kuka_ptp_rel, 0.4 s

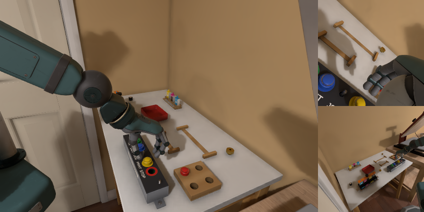R joints -50 0 125 18 0, 344 363 934, 0 0 -100, 64 77 0, 32, tips 15 23 124, 24 70 126, 6 70 125. Torso joints 492. Base. Camera 570 48 1263, -47 77 -43, 85 52 0

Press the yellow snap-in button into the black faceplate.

PTP_REL {A1 0.49, A2 4.00, A3 -2.58, A4 -1.44, A5 0.00}
GRIP(30.9)
